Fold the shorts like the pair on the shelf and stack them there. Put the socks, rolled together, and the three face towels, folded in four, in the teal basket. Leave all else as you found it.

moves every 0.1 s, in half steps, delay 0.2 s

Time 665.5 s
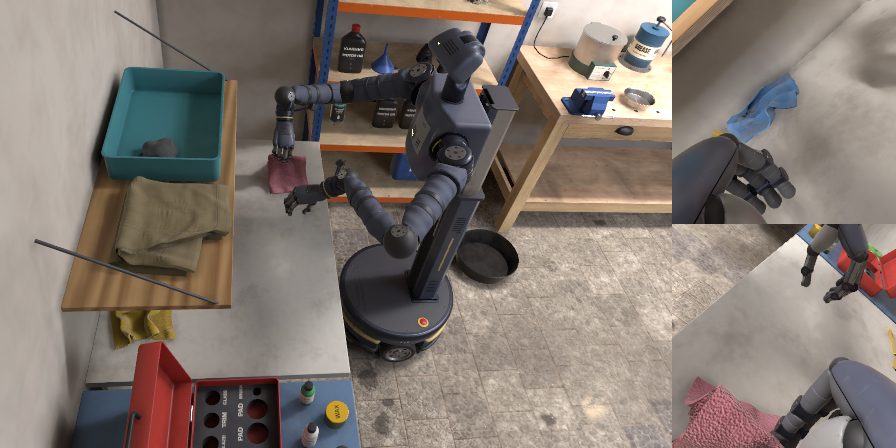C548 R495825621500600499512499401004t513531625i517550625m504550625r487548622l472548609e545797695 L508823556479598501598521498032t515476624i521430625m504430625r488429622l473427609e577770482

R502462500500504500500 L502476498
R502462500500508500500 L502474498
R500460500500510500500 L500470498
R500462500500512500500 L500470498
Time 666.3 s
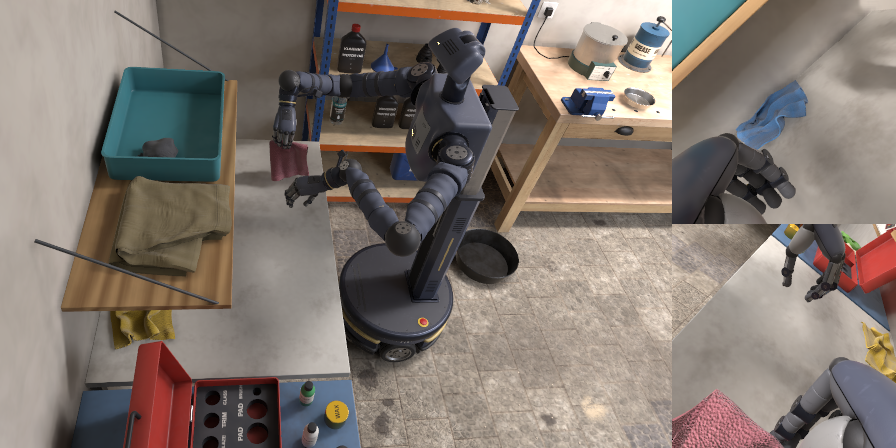C548 R495809621500600499499499400004t513531625i517550625m504551625r487548622l472548609e543792696 L508813555479598501598521498032t515476624i521430625m504430625r488429622l473427609e578765481

R500478500500518500500 L502482498e500486500
R500478500498520500500 L500484498e500490500
R500480500498520500500 L500486498e500492500
R500482500498522500500 L500484498
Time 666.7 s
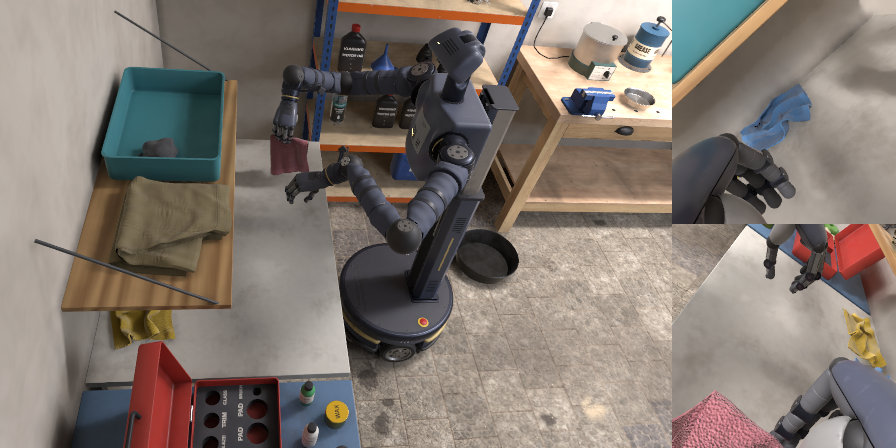C548 R495804621500600499486499401004t513531625i517550625m504551625r487548622l472548609e543790698 L508809555479598500598521498032t515476624i521430625m504430625r488429622l473427609e578763481

R500482500498524500500 L502486498
R500484500498524500500 L502486498
R502484500498524500500 L500486498
R502484498498524500500 L500486500
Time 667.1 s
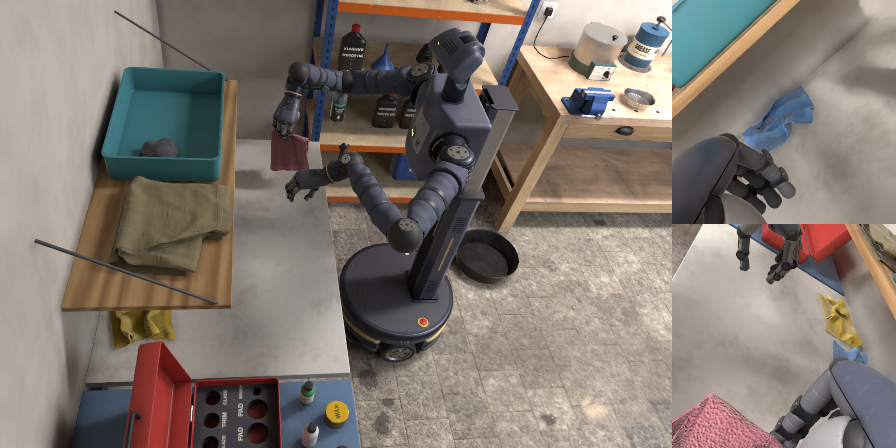C548 R495800621499600498469497405004t512531625i517550625m504551625r487548622l472548609e544790699 L509806554479598501598521498032t515476624i521430625m504430625r488429622l473427609e579761480

R500484498498526502500 L500488500
R500486498498526502500 L500488498
R500486498498526500500 L502488498
R500486500498524500500 L502488498
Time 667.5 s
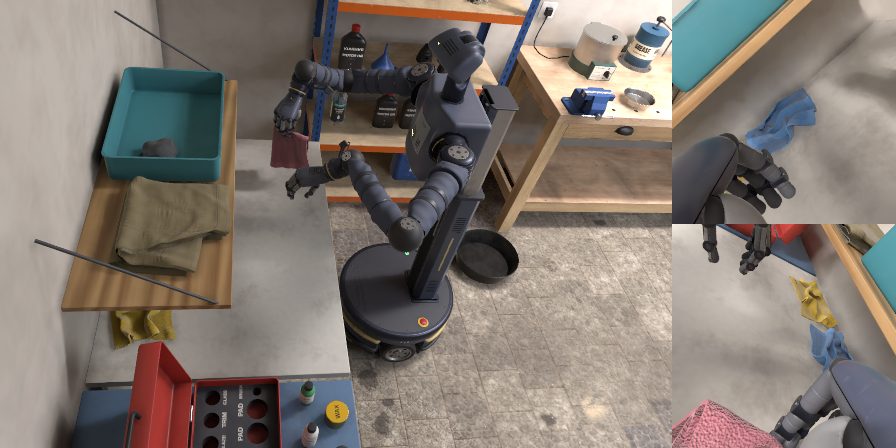C548 R495797620498600496452496412004t512531625i517550625m504551626r487548622l472548609e544790700 L508803554479598500598521498032t515476624i521430625m504430625r488429622l473427609e579760480

R500486500498524500500 L500488500
R500486500498524502500e499492504 L500488500
R500486498498522502500e496490501 L500490500
R500488498498522500500 L502490498
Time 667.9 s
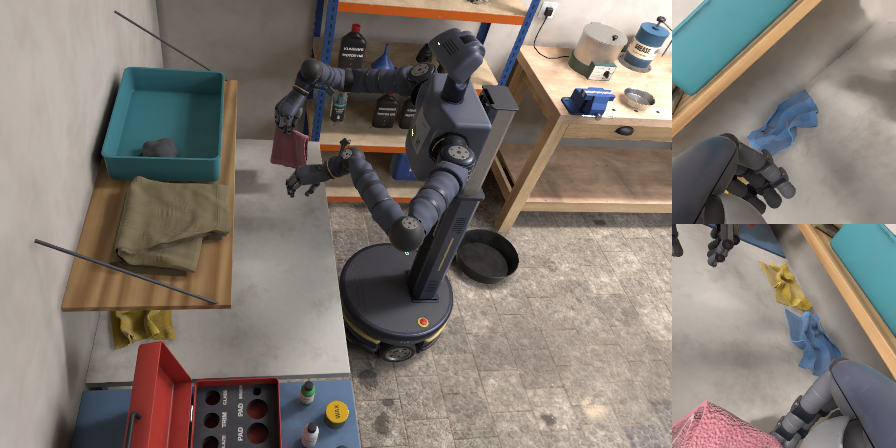C548 R495794620496600495437494422004t511531625i517550625m504551626r487548622l472548609e544789701 L508801554479598500598521498032t515476624i521430625m504430625r488429622l473427609e579759480

R502488498498522500500 L502490498
R500488498498522502500 L500488498
R500488498498524502500 L500490500
R500488498498524502500 L500490500
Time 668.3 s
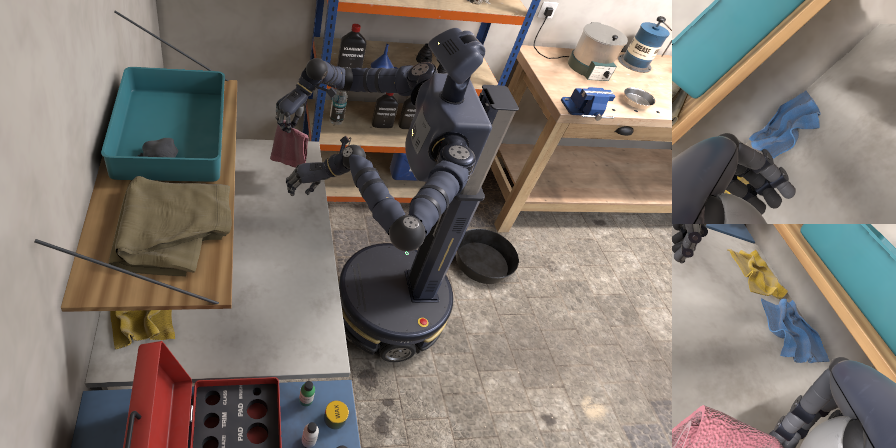C548 R494792620494600495426492434004t511531625i517550625m504551626r487548622l472548609e543788700 L509798554479598501598521498032t515476624i521430625m504430625r488429622l473427609e579758480

R499488496498522502500 L500490500
R499488496498522502500 L500490498
R501488496498522502500 L500492498
R502490498499522504500 L502492498
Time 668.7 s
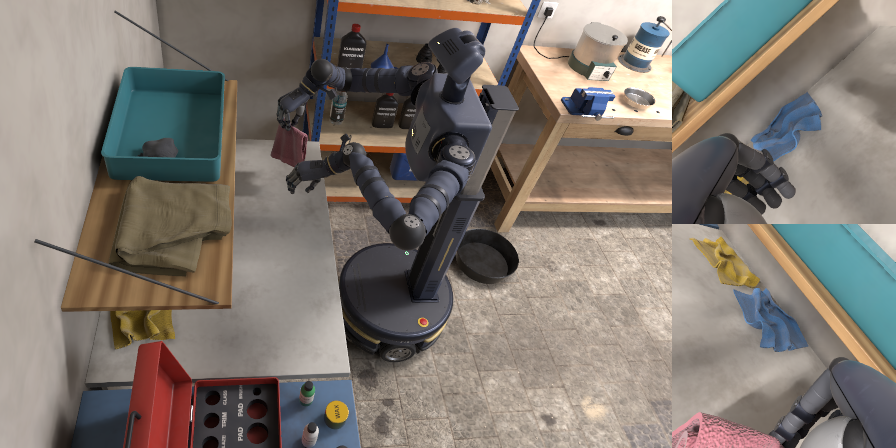C548 R494789619492600494415490448004t511531625i517550625m504551626r487548622l472548609e542787698 L508796554479598500598521498032t515476624i521430625m504430625r488429622l473427609e579758480

R500492498499522504500 L502490500
R499490496498524502500 L500490500
R499490496498524502500 L500492500
R500492498500522502500 L500494500
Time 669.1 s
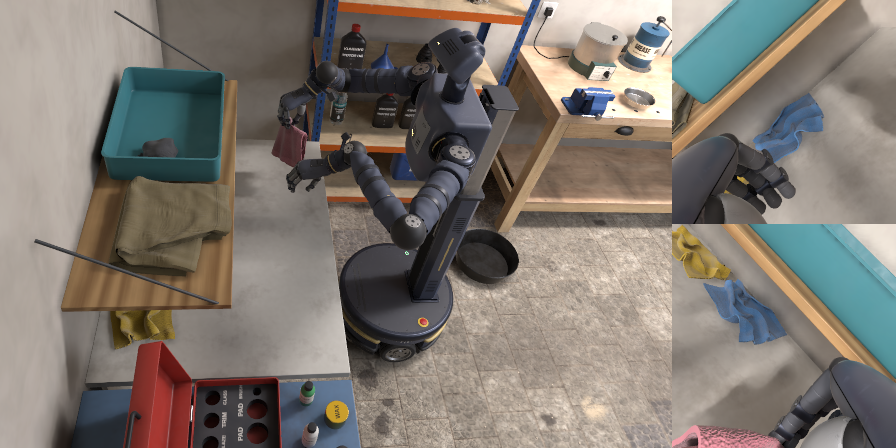C548 R494787618489599495408488463004t510531625i517550625m504551626r487548622l472548609e540787695 L509794553479598500598521498032t515476624i521430625m504430625r488429622l473427609e579757480

R500494498500516502500r501499499 L500494500
R500496498500510502500
R500498500
hold
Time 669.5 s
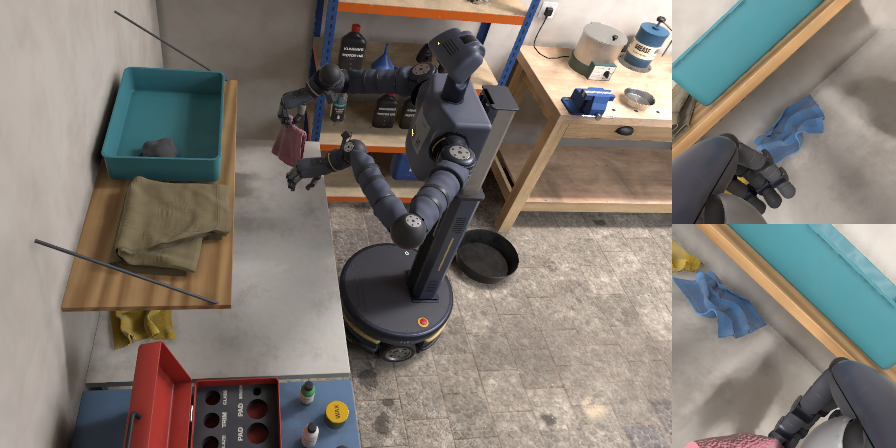C548 R494786618487599496404486474004t510531625i517550625m504551626r487548622l472548609e538786692 L508793553479598501598521498032t515476624i521430625m504430625r488429622l473427609e579756480

hold
hold
hold
hold
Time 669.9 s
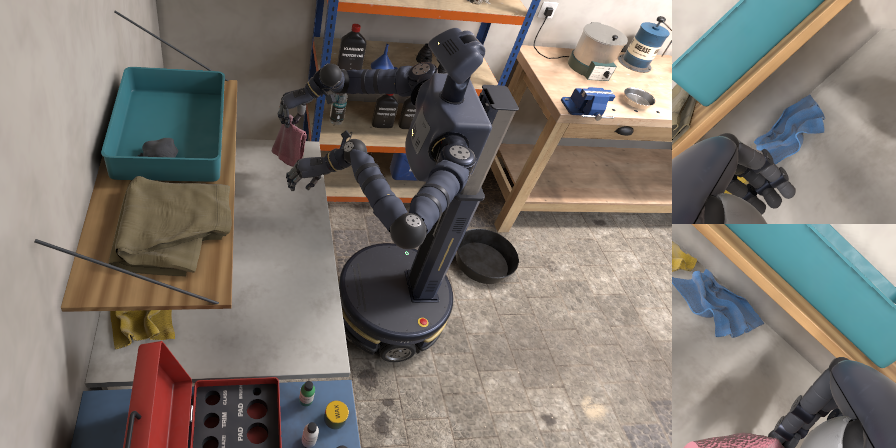C548 R494786618486599496404486474004t510531625i517550625m504551626r488548622l472548609e538786692 L508793553479598500598521498032t515476624i521430625m504430625r488429622l473427609e579756480

hold
hold
hold
hold
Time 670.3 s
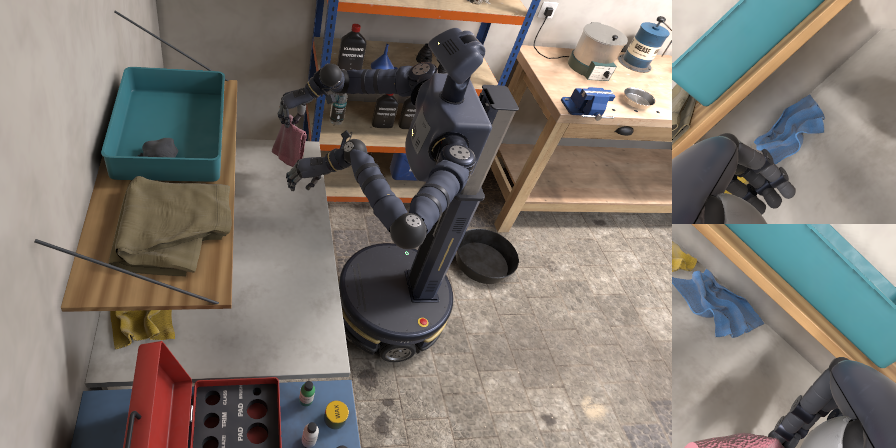C548 R494786618486599496404486474004t510531625i517550625m504551626r488548622l472548609e538786692 L508793553479598500598521498032t515476624i521430625m504430625r488429622l473427609e579756480

hold
hold
hold
hold
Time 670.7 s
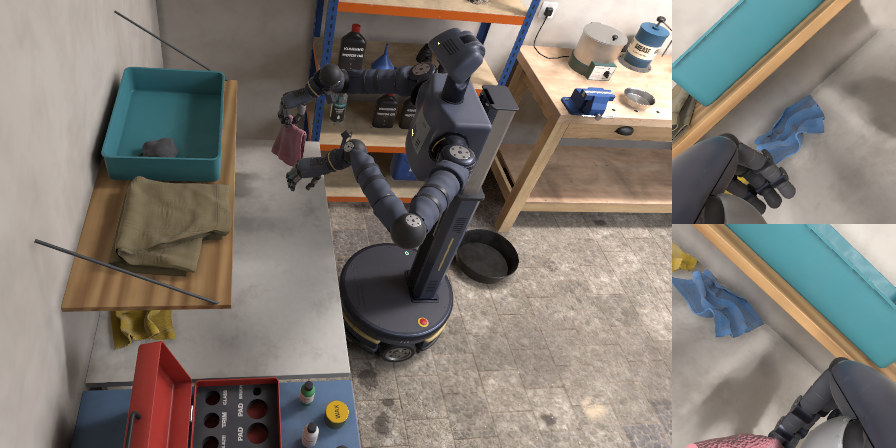C548 R494786618486599496404486474004t510531625i517550625m504551626r488548622l472548609e538786692 L508793553479598500598521498032t515476624i521430625m504430625r488429622l473427609e579756480

R500498500 L502498500
R500494500e500492502 L502494500e500488500
R500484500e500482502 L500484500e500478500
R502472500e500474500 L500472500e498472500
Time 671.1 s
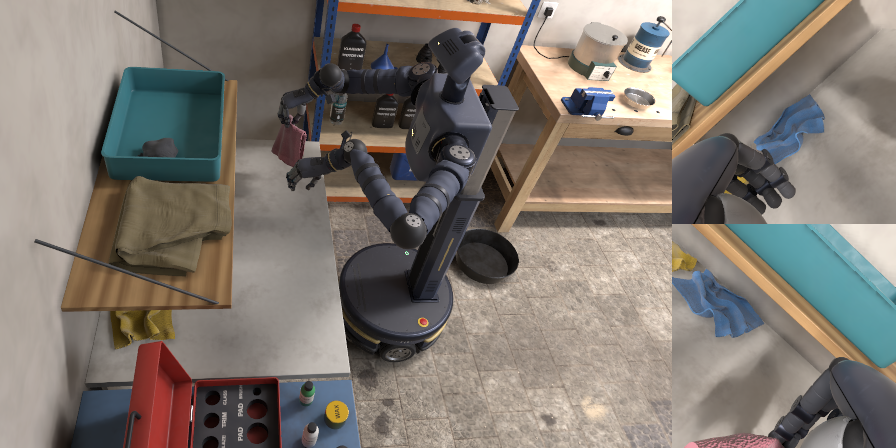C548 R494785618487599496404486474004t510531625i517550625m504551626r488548622l472548609e538785692 L509793553479598500598521498032t515476624i521430625m504430625r488429622l473427609e579756480

R502464500e500466500 L500464500e498464500
R500456500e500458500 L500456500e498458500
R500448500e498450498 L500448500e498452500
R500442500e496448499 L502444502e498450500
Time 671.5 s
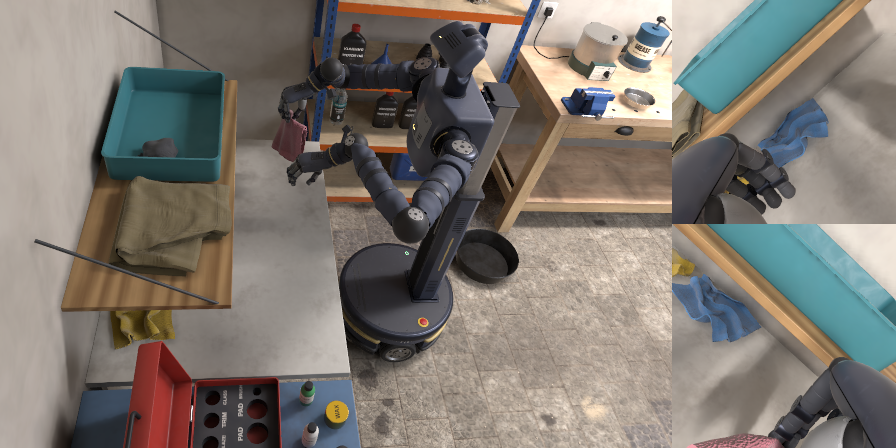C548 R494778618486599496404486474004t510531625i517550625m504551626r488548622l472548609e538778692 L508785553479598500598521498032t515476624i521430625m504430625r488429622l473427609e579748480

R500448500e498454498 L502450500e500454500
R502456500e500458500 L500456500e500458500
R502460500e500460502 L500458500e500458500
R500462500e500460502 L500460500e498460500
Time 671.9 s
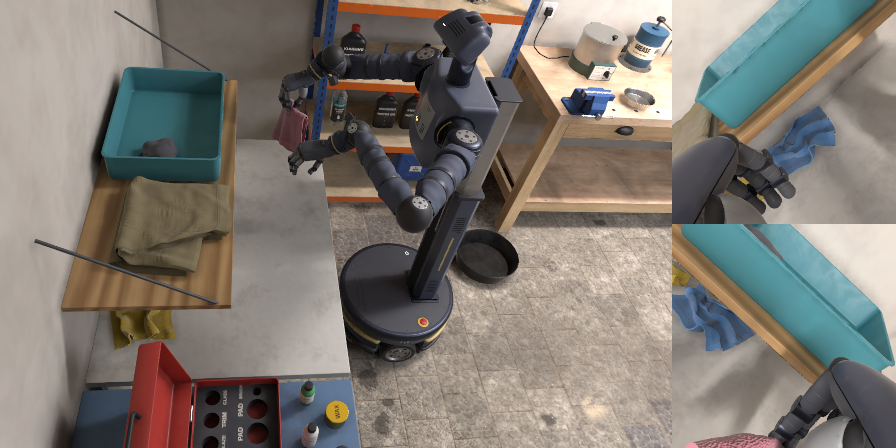C548 R494767618486599496404486474004t510531625i517550625m504551626r488548622l472548609e537767692 L509774553479598500598521498032t515476624i521430625m504430625r488429622l473427609e579738480

R500462500e502462502 L500462500e500460500
R500456500e500458500 L500456500e500456500
R500456500e500458500 L500458500e500456500
R500456500e500458500 L502458500e500458500
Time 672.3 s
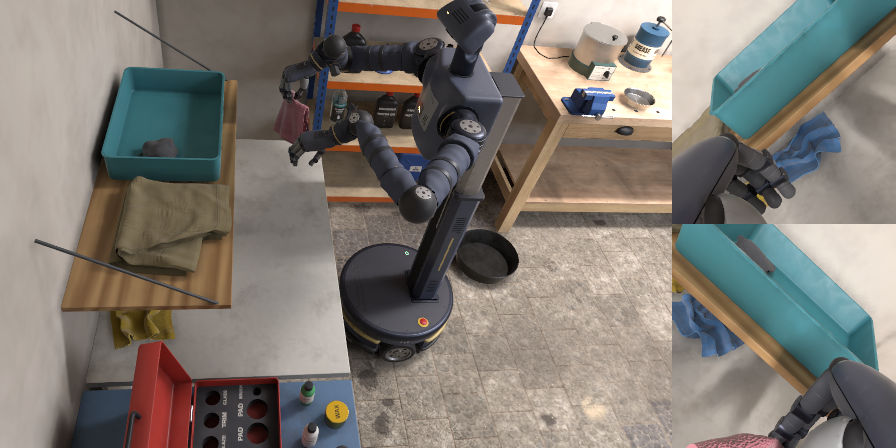C548 R494758618486599496404486474004t510531625i517550625m504551626r488548622l472548609e538758692 L508765553479598501598521498032t515476624i521430625m504430625r488429622l473427609e579729480

R500456500e500458500 L502456500e500458500
R500458500e500458502 L500458500e500458500
R502460502e500460502 L500460500e498458500
R502460502e500462502 L500460500e498460500
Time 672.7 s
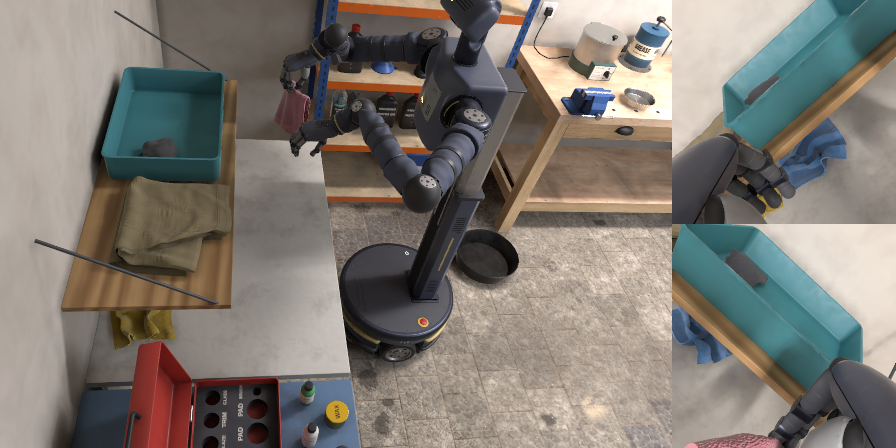C548 R494749618486599496404486474004t510531625i517550625m504551626r488548622l472548609e538749692 L509756553479598500598521498032t515476624i521430625m504430625r488429622l473427609e579720480

R500460500e500462500 L500460500e498462500
R500460500e500460500 L500460500e498460500
R500460500e500460500 L500460500e498460500
R500460500e500460500 L500460500e498460500
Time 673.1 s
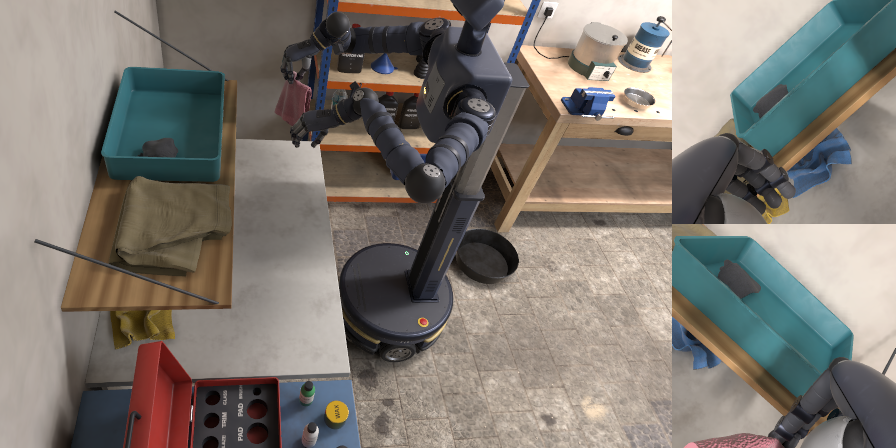C548 R494740618486599496404486474004t510531625i517550625m504551626r488548622l472548609e538741692 L509748553479598500598521498032t515476624i521430625m504430625r488429622l473427609e579711480

R500460500e500460500 L502460502e500460500
R500464500e502462502 L502464502e500460500
R502470500e505466503 L500472500e500464500
R502482500e505480503 L500482500e500476500
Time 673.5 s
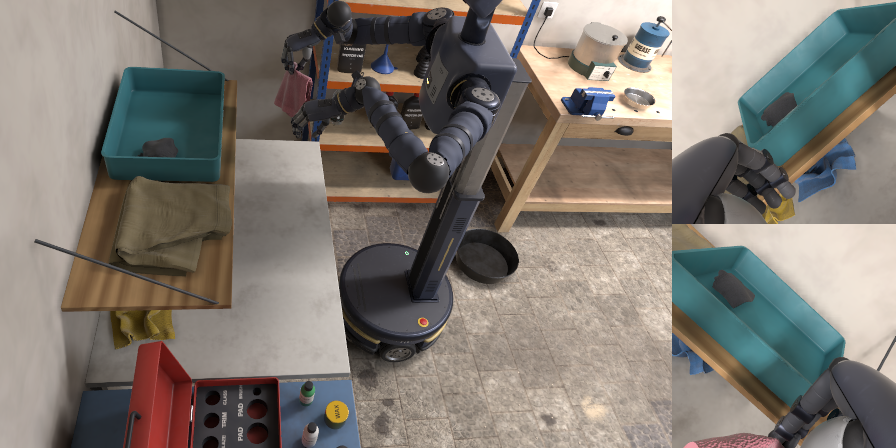C548 R494731618487599496404486474004t510531625i517550625m504551626r488548622l472548609e538732692 L509739553479598500598521498032t515476624i521430625m504430625r488429622l473427609e579703480

R500492500e500490502
L500498500
hold
hold
